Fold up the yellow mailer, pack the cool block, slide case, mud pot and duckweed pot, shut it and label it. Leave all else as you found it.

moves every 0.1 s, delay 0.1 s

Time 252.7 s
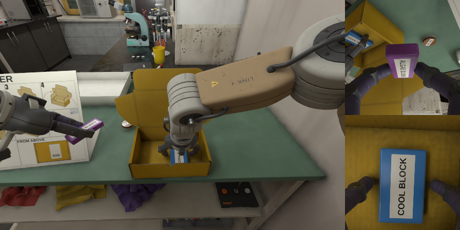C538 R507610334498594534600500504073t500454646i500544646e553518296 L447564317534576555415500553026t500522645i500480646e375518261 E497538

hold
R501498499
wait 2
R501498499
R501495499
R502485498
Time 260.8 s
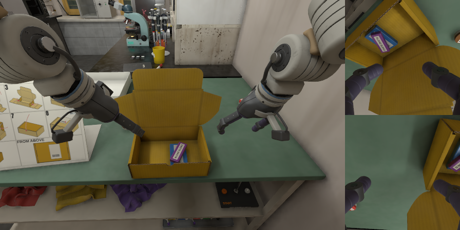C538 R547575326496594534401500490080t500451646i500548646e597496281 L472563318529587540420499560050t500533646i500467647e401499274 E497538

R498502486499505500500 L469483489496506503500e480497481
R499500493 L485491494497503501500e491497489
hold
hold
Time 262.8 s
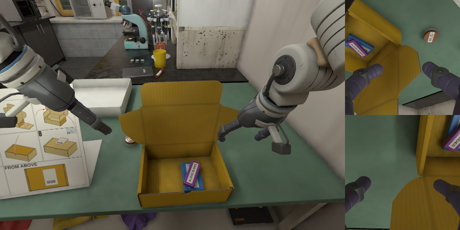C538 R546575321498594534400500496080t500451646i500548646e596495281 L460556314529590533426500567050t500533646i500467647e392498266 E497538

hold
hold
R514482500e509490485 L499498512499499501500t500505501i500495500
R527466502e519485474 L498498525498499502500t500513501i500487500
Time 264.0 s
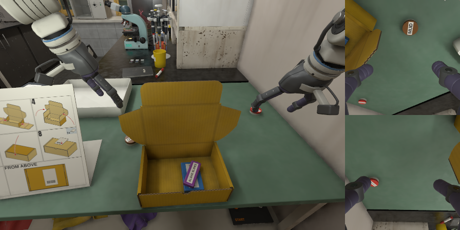C538 R571563337500591542400500499080t500451646i500548646e610495271 L458556340521595524423501564075t500546647i500454647e414495276 E497538

R519523536509504499500 L502516520498499503500
R518523536509503499500 L503520516497499503500
R518523536510503499500e504527517 L505525511497499503500
R518523536510504500500e505532517 L506529506498500503500
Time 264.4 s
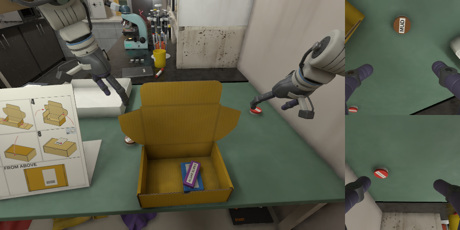C538 R580573353503585552400501505080t500451646i500548646e612503277 L458563350517597519422501563075t500546647i500454647e429500282 E497538

R518523537510504500500e503531516 L504531502499500502500
R518523537509503499500 L502530500499500501500
R517523536509503499500 L501529499
R517523536510504499500 L500528499
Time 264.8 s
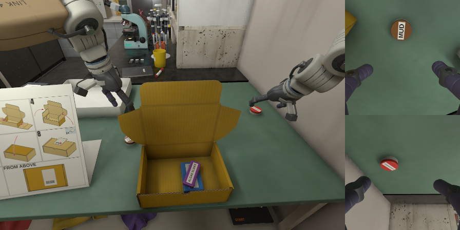C538 R588584370507578562400501510080t500451646i500548646e613515283 L461576352513598516422500563075t500546647i500454647e432507286 E497538

R517522537510503499500 L499528498
R517521535509503500500 L499526498
R509513520506502500500e495523509 L499515498
R502504505e498511504 L499505497
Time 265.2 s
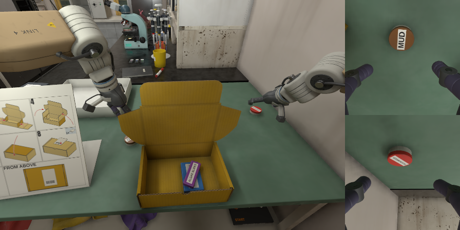C538 R597594386511570570401500515080t500451646i500548646e611526288 L461589352513598516422500563075t500546647i500454647e429514289 E497538

Re499504501
hold
R498499499501500500500
hold
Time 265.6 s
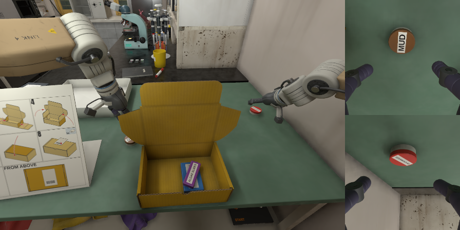C538 R598595388512568572401500516080t500451646i500548646e611529289 L461590352513598516422500563075t500546647i500454647e428514289 E497538

hold
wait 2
R497498499
R496497499 L498499497
hold
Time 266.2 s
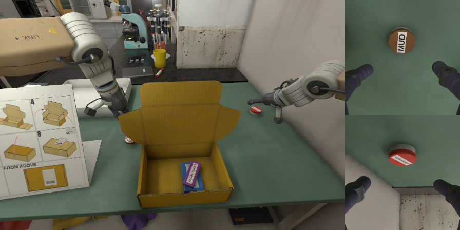C538 R597595388511568572401500516080t500451646i500548646e611529289 L461590352513598516422500563075t500546647i500454647e428514289 E497538

hold
hold
R502511508 L499515497
R505523516 L500531496
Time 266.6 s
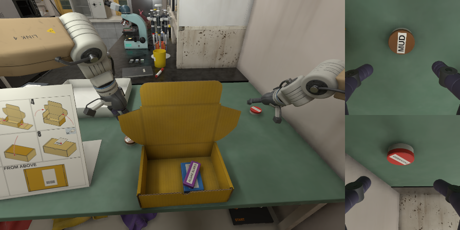C538 R597595389511568573401500516080t500451646i500548646e610530290 L461591352513598517422500563076t500546647i500454647e427516290 E497538

R504526517 L500534497
R503522515 L501530496
R503518512 L500525496
R502514509 L499519497
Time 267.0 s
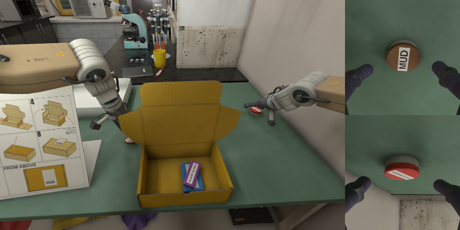C538 R599607396511568572401500516080t500451646i500548646e603539295 L461606350513598516423500563076t500546647i500454647e425524292 E497538

R500508504 L499510498
L499503499
hold
hold
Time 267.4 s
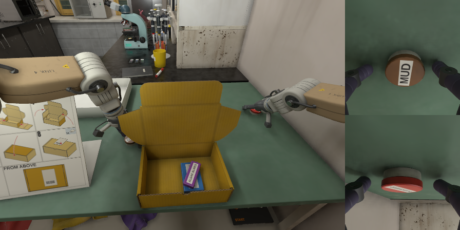C538 R600610399511568572401500516080t500451646i500548646e601541296 L461610351513598516422500563076t500546647i500454647e425525292 E497538

hold
hold
hold
R500498498
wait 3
Rt500506500i500494500 Lt500496500i500505500
hold
hold
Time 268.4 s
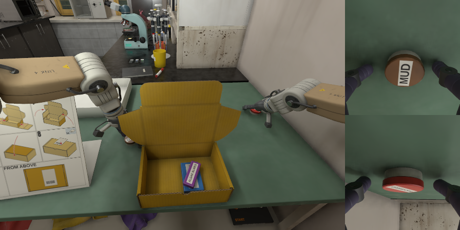C538 R600610399511568572401500516079t500452646i500547646e601541296 L461610351513598516422500563075t500546647i500454647e425526292 E497538

Rt500504500i500495500 Lt500496500i500505500
Rt500504500i500495500 Lt500496500i500505500
Rt500504500i500495500 Lt500496500i500505500
Rt500505500i500495500 Lt500495500i500505500
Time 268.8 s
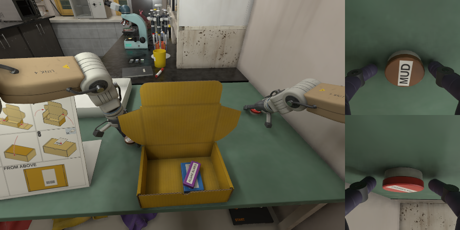C538 R600610399512568572401500516065t500459646i500541646e601541296 L461610351513598516422500563063t500540647i500461647e425525292 E497538

Rt500505500i500495500 Lt500495500i500505500
Rt500505500i500495500 Lt500495500i500505500
Rt500505500i500495500 Lt500494500i500505500
Rt500505500i500495500 Lt500494500i500505500
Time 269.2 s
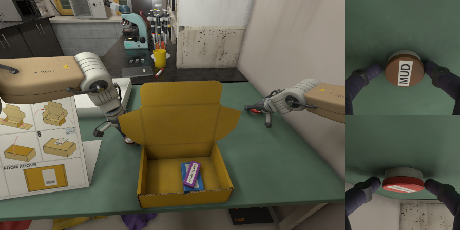C538 R600610399512568572401500516054t500465646i500535646e601541296 L461610351513598516422500563052t500535647i500466647e425525292 E497538

Rt500505500i500495500 Lt500494500i500505500
Rt500505500i500495500 Lt500496499i500505499
Rt500501500i500499500 Lt500491497i500514496
Rt500506499i500490498 Lt500486495i500523493
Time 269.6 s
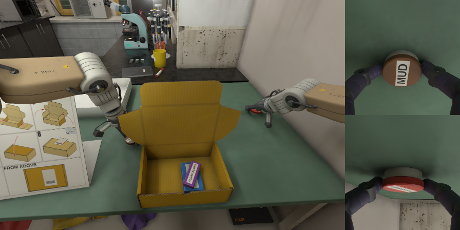C538 R600610399512568572401500516045t500469646i500531647e601541296 L461610351513598516422500563046t500531647i500468647e425525292 E497538

Rt500512497i500482495 Lt500484495i500524493
Rt500516495i500477493 Lt500483495i500524493
Lt500484496
Rt500516495i500477493
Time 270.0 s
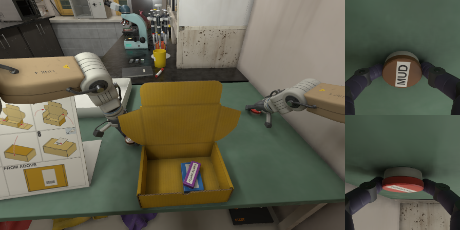C538 R600610399512568572401500516042t500471646i500529646e601541296 L461610351513598516422500563043t500529646i500470646e425526292 E497538

hold
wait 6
R499494498 L499495498
R499486498 L499488498
R499478495 L499481498
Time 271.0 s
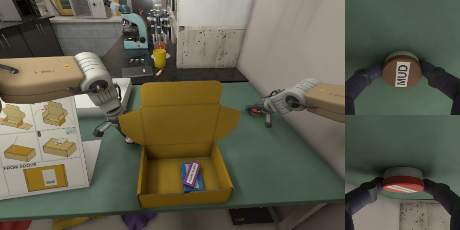C538 R600609399512568572401500516042t500471646i500529646e601540295 L461609351513598516422500563043t500529646i500470646e425524292 E497538

R498473490 L499476498
R497469487e508478494 L499472497e505495499
R497466485 L499467498e510484496
R497465484 L499467498e512479494
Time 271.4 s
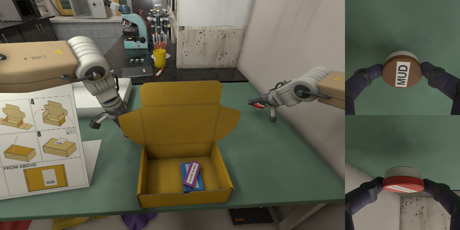C538 R599597395512568573401500516042t500471646i500529646e607530292 L461598351514598516422500563043t500529646i500470646e426518290 E497538

R497465484 L499466498500500501500e513481494
R497474487 L499475498
R498487493 L499488498
hold
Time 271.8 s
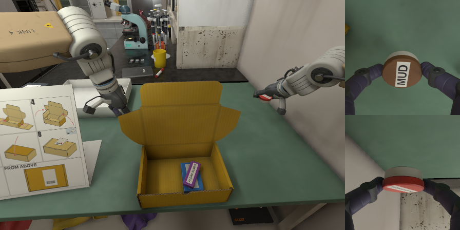C538 R598586390511568573401500516042t500471645i500529646e610524289 L461586351513598516422500563043t500529646i500470646e428512289 E497538

hold
R499498499
R493492491498500500500 L498488497501500499500
R483483478496499500500 L495469496502500498500
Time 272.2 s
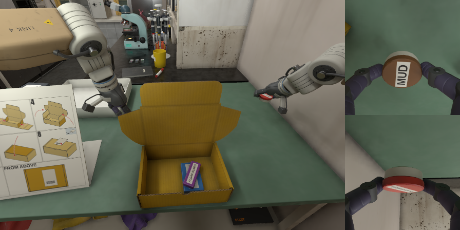C538 R598586389512568572401500516042t500471645i500529646e610523288 L461586351513598516422500563043t500529646i500470646e428511288 E497538

R476476469495499501500 L493456495502500498500
R474475466495499501500 L493453495502500498500
R474476466494498501500 L494454494503500498500
R473475466494498501500 L494453492503500498500
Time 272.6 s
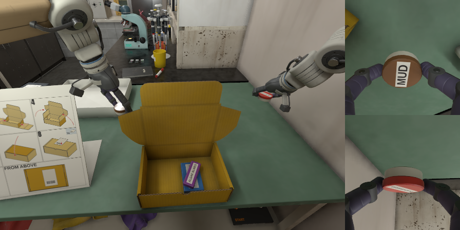C538 R590578379510572568401500514042t500471645i500529646e612517285 L459570350515597519422500563043t500529646i500470646e427504284 E497538

R473475467494499500500 L497462482e495480483
R473476467493499500500 L502477467e481479480
R473476466493498501500e487477495 L505490457e474482480
R473475466494498501500e485471490 L507496453499500500500e476487482
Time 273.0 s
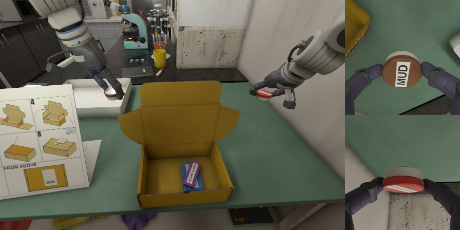C538 R579568364508578562401500512042t500471645i500529646e610509282 L459554342517596522422499563043t500529646i500470646e422493276 E497538

R473475466494498500500e482466486 L509499451498500501500
R474478466494498500500e481466484 L510500453497501501500
R475484464494496501500e487475485 L514505457e492493490
R476493461494492500500 L520513461497501501500e501496496
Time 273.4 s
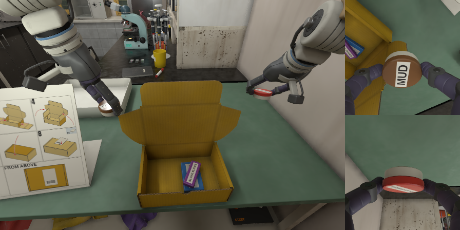C538 R566557348504583556400500508042t500471645i500529646e603493274 L464554320516596521423499563043t500529646i500470646e412487267 E497538

R478502459494488500500 L526520470496501502500e513502507
R479509460495486500500 L532526482496501502500
R480512459496485500500 L534530490497501502500
R481513459496485500500 L534530493497501502500
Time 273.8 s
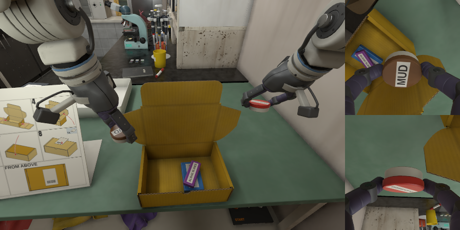C538 R557559333497586551400501492042t500471645i500529646e605491271 L474562310513598517423499564043t500529646i500470646e417488270 E497538

R484510466496487500500 L534531493497501501500
R492504483 L533531493498501501500
L530533495498501501500
L523535497498500501500
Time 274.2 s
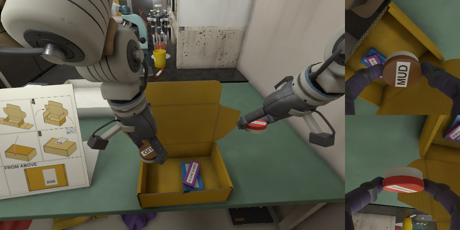C538 R551563320489588546403501476042t500471645i500529646e608492269 L489576308510599513424500565043t500529646i500470646e432494278 E497538

L514536499
L506535501500500500500
L501534502
L499533503
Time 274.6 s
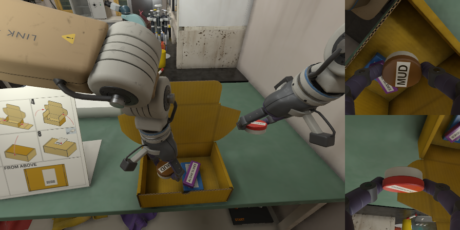C538 R551563320489588546403500476042t500471645i500529646e608492269 L496594308508599510424500565043t500529646i500470646e441506285 E497538

L499530502
L499521501
L499515499
L499512498
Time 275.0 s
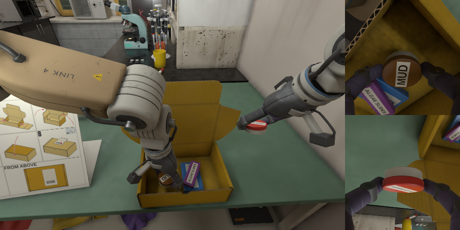C538 R551563320489588546403500476042t500471645i500529646e608492269 L496605309508599510424500565043t500529646i500470646e442512288 E497538

L499508499
L499503499
hold
hold
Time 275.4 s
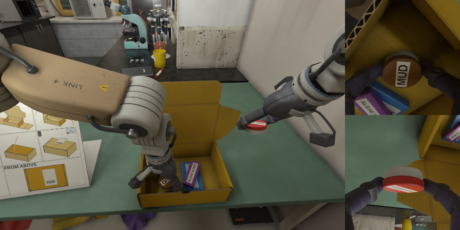C538 R551563320489588546403500476042t500471645i500529646e608492269 L496609309509599510424500565043t500529646i500470646e443515289 E497538

hold
hold
hold
R498499499 L499498500
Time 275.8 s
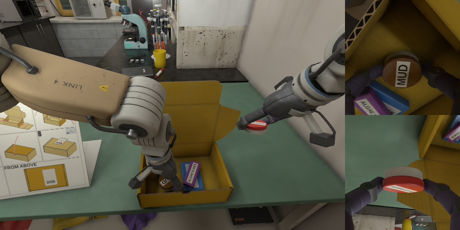C538 R551563320489588546403500476042t500471645i500529646e608492269 L496609309509599510424500565043t500529646i500470646e443515289 E497538

hold
hold
hold
L500498499t500492498i500513497
Lt500499500i500501500
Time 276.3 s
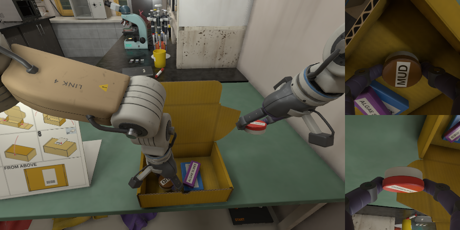C538 R551563320489588546403500476042t500471645i500529646e608492269 L496609309509599510424500565043t500529646i500470646e443515289 E497538

L499498499t500502500i500498500
Lt500504500i500496500
L499498499t500508500i500493500
L499496499t500508500i500493500
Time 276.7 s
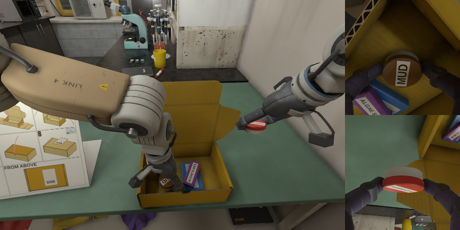C538 R551563320489588546403500476042t500471645i500529646e608492269 L496609309509599511424500565050t500533646i500467646e443515289 E497538

L499487498t500505500i500496500
R496499498501498500500 L499476498
R480505496503491501500 L499465497
R463511494504482503500e492505513 L498457496e496473487
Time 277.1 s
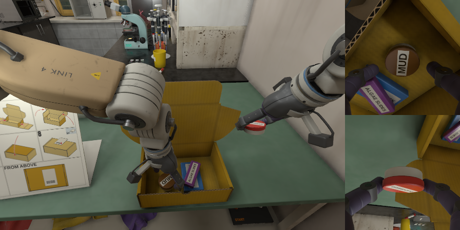C538 R548564320486587546404500470042t500471645i500529646e607493271 L496600309509599511424500565061t500539646i500462646e441509287 E497538

R455513494505478504500e491507515 L494455496501500499500
R454513493506478504500 L487458496502499498500
R454513493506478504500 L475467495503498497500
R453513494506478504500 L464474495505497496500
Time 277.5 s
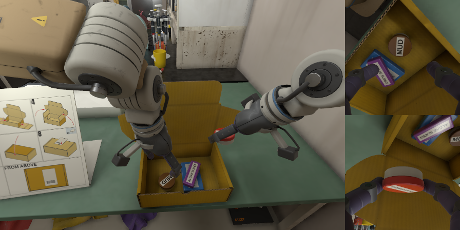C538 R530570318469583546417499445042t500471645i500529646e603494276 L492584307511598513424500565061t500539646i500462646e436500282 E497538

R454514496505481503500 L457481496506497495500
R454516497503486503500 L455484496506497495500
R455517499502492502500e465511522 L456485496506496496500e449497481
R456518501502496501500e458509519 L459487496506496496500e453499479
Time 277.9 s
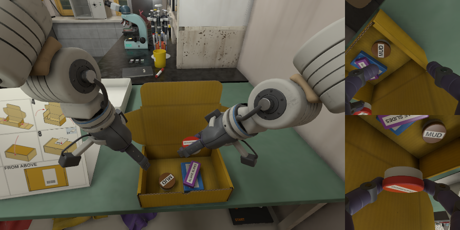C538 R510577316455580541432500426042t500471645i500529646e594501286 L475576306518596524421500561061t500539646i500462646e414496277 E497538

R457519502e455512517 L475492496
R459519503e457514514 L491497498
R476511502
L502498499500500500500
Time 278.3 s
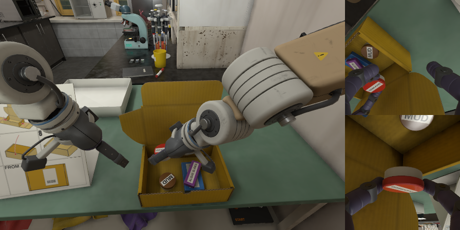C538 R493586317454579540434500425042t500471645i500529646e575505293 L466573306520594528419500559061t500539646i500462646e402496270 E497538

R500498498
hold
R500499499
hold
R502499500 L501500500
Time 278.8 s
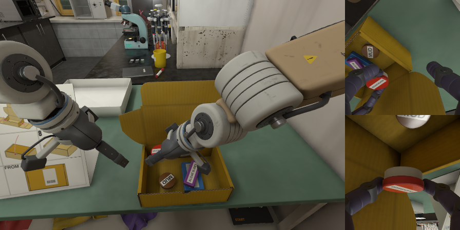C538 R492586317454579541434500425042t500471645i500529646e573505293 L466573305520594528419500559061t500539646i500462646e401496270 E497538

R502499500 L502499499
L502499499
R501499499
hold
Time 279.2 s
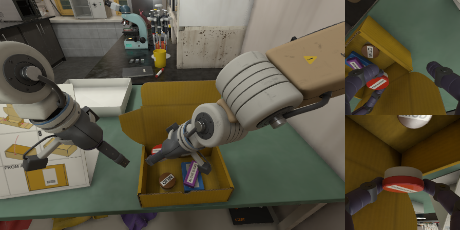C538 R492586318454579541434500425042t500471645i500529646e573505293 L466573306520594528419500559061t500539646i500462646e402496271 E497538

hold
R501511504499499499500
R501523509498498498500
R501528509
R501528504499500499500
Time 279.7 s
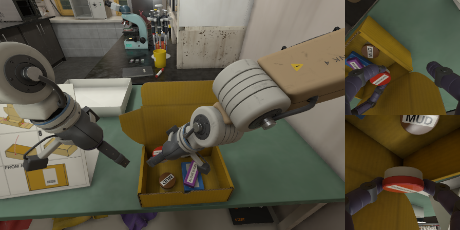C538 R493593321455580538435500424042t500471645i500529646e573512297 L466573306520594528419500559061t500539646i500462646e402496271 E497538

R501526501
R501524499e496516506
R501518499
R501512499
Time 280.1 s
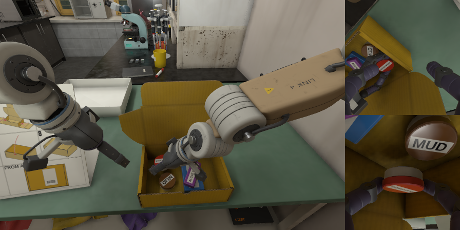C538 R493604321456581538435500424042t500471645i500529646e571518299 L466573306520594528419500559061t500539646i500462646e402496271 E497538

R501510499
R500508499
R500505498
hold
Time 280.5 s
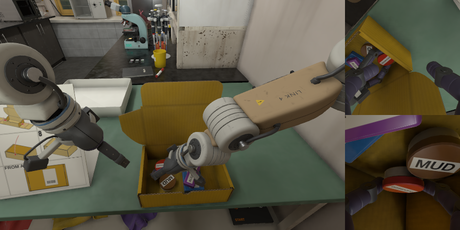C538 R493610321455581538435500424042t500471645i500529646e570522300 L466573306520594528419500559061t500539646i500462646e402496271 E497538

hold
hold
Rt500508498i500488497
R500498499t500499500i500499500
Rt500498500i500502500
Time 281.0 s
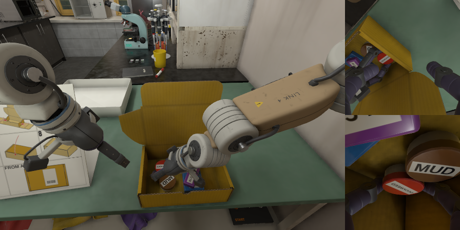C538 R493610321455581538435500424042t500471645i500530646e570522300 L466573306520594528419500559061t500539646i500462646e402496271 E497538

Rt500496500i500504500
Rt500493500i500507500
Rt500493500i500507500
Ri500504500
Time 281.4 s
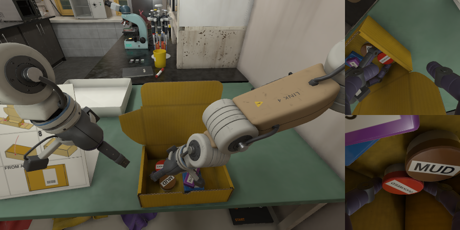C538 R493610321455581538435500424050t500466646i500533646e570522300 L466573306520594528419500559061t500539646i500462646e402496271 E497538

Rt500498500
hold
R501498499
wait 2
R500493499
R500484499
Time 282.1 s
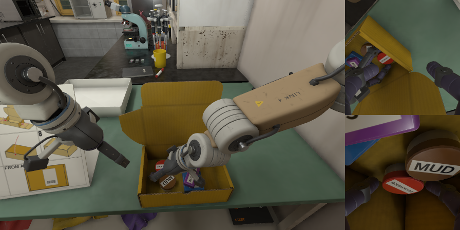C538 R493609321455581538435500424059t500462646i500537646e570522300 L466573306520594528419500559061t500539646i500462646e402496271 E497538

R501473498
R501463496
R502457494e507469488
R505455494500501500500e508468485
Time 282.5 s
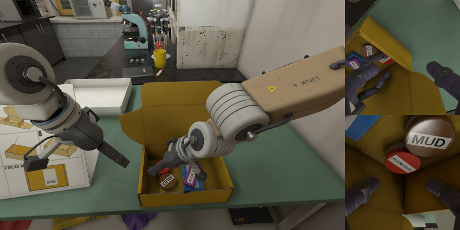C538 R493596320455581538435500424059t500462646i500537646e573511296 L466573306520594528419500559061t500539646i500462646e402496271 E497538

R514459495499504499500e514472485
R528466498497508498500e521477485
R538475499496511498500e526482485
R545481500496513498500e529486485
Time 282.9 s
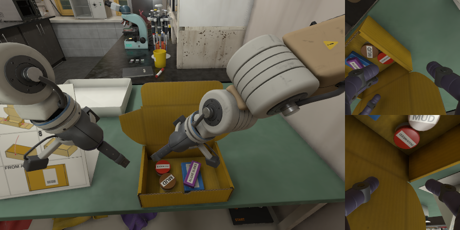C538 R499582319459582540431500428059t500462646i500537646e578502291 L466573306520594528419500559061t500539646i500462646e402496271 E497538

R547485501496513497500e530489485
R549485501496514497500
R548486500496514497500
R547486501495514497500
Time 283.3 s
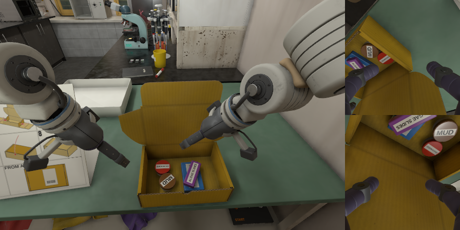C538 R520574320469585542418498443059t500462646i500537646e592496284 L466573306520594528419500559061t500539646i500462646e401496271 E497538

R547486501495514497500
R548486501495515496500e523495482
R548486501496515496500e520495481
R548485501496514497500e520498482
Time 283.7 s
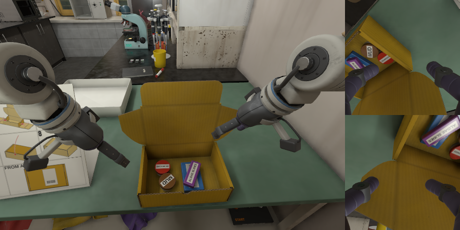C538 R540568320481589542408498461059t500462646i500537646e604495276 L466573306520594528419500559061t500539646i500462646e401496271 E497538

R536489500496511498500
R518494500498506498500
hold
hold
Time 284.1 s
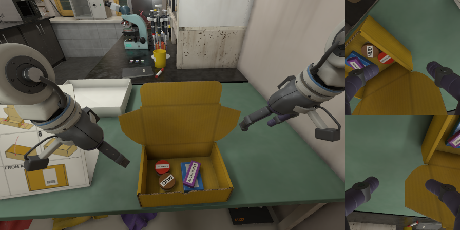C538 R555564321489591540403499476059t500462646i500537646e610494270 L466573306520594528419500559061t500539646i500462646e401496271 E497538

R500499499
B498503500
B490510501
B480520501
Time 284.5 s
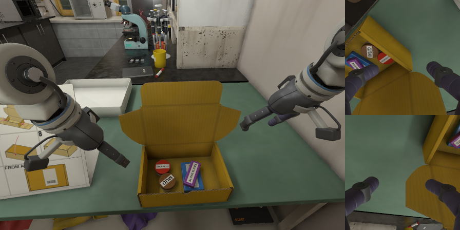C538 R555565321490591540403500476059t500462646i500537646e610494270 L466573306520594528419500559061t500539646i500462646e401496271 E497538

B471529501
B464534502
B461537503
B462538502
